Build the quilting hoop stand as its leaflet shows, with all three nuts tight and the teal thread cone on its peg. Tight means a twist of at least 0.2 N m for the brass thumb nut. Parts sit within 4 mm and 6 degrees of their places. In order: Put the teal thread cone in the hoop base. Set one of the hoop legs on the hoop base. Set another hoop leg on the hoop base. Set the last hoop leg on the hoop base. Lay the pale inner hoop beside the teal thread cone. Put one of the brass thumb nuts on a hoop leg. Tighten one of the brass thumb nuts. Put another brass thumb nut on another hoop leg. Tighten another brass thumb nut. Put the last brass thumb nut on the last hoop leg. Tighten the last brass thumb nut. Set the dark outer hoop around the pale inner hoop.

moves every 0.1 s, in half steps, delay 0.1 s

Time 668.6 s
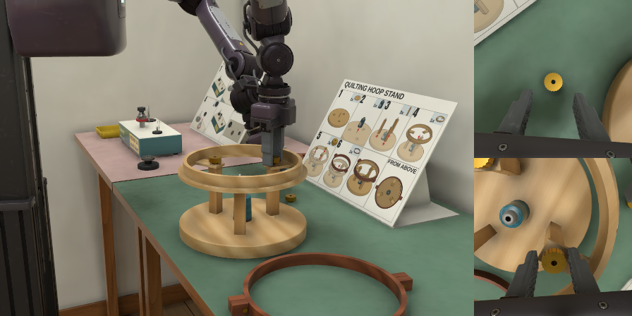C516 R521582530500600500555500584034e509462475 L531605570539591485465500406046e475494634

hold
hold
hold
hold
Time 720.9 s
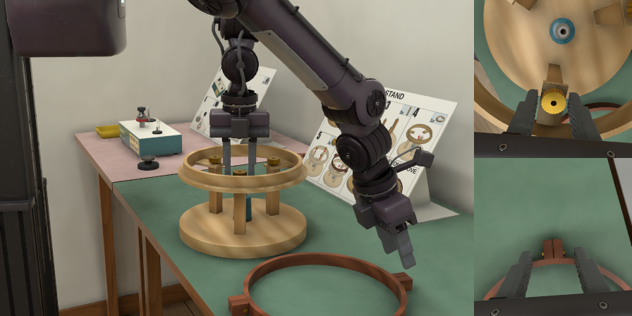C516 R570604461536593510525500403048e495490425 L503582505500600500595500531034e497487573

L497498503500392500500e500498494
L496498501500392500500
L498498501500400500500
L497500503500438500500
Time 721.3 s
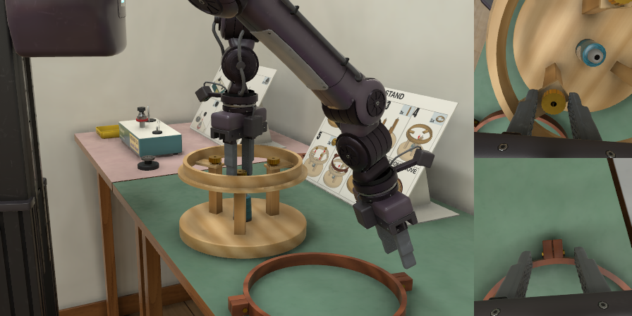C516 R570604461536593510525500403048e495490425 L503582504500600500544500590034e497490574

L497498503500478500500
hold
L498498501500500500484
hold
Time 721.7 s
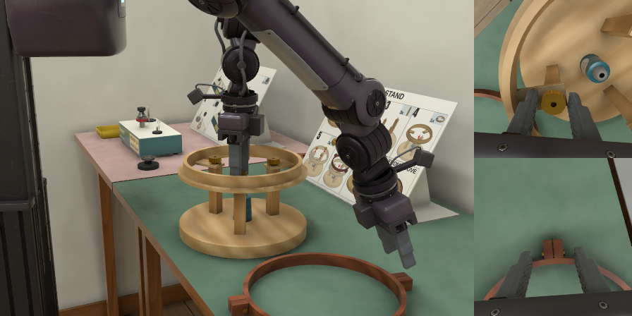C516 R570604461536593510525500403048e495490425 L503582505500600500534500594034e497491574

hold
hold
L497500503499508498500
L497500503499548498500e503480495
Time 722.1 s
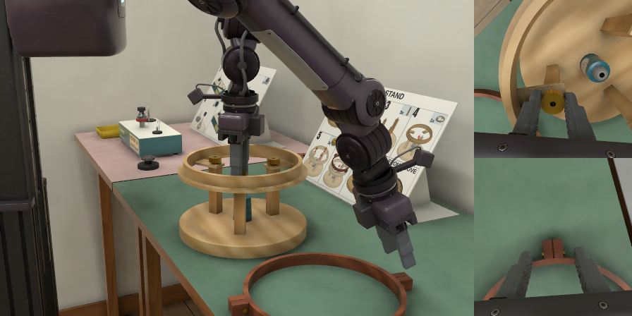C516 R570604461536593510525500403048e495490425 L503582505500600500537500593026e497491574

L499500502500588500500
L498500501500606500500
L496498501500608500500e502468485
L496498501500608500500
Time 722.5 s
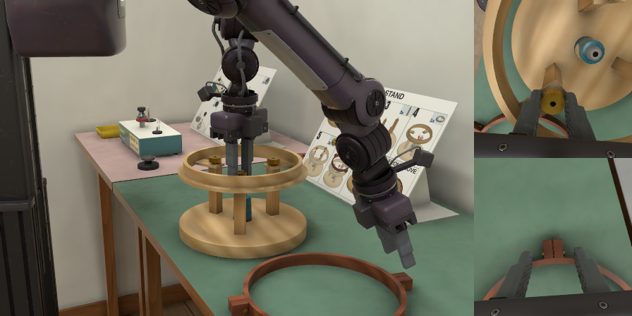C516 R570604461536593509525500403048e495490425 L503582505500600500590500544026e498484572

L496498501500610500500
L496498501500608500500e499462482
L496498501500608500500
L496498501500610500500
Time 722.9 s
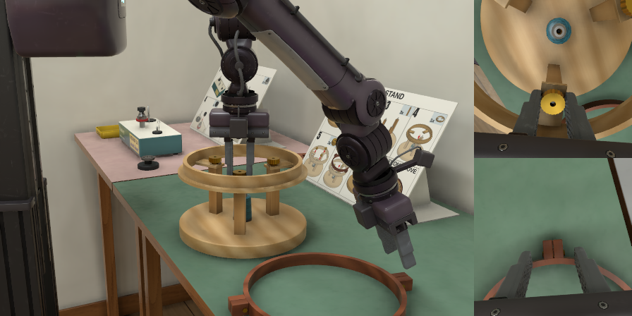C516 R570604461536593510525500403048e495490425 L503582505500600500596500472026e497476569

L497498503500608500500
L497498503500608500500e497484490
L497498503500610500500e499496496
L497498503500608500500e500502500
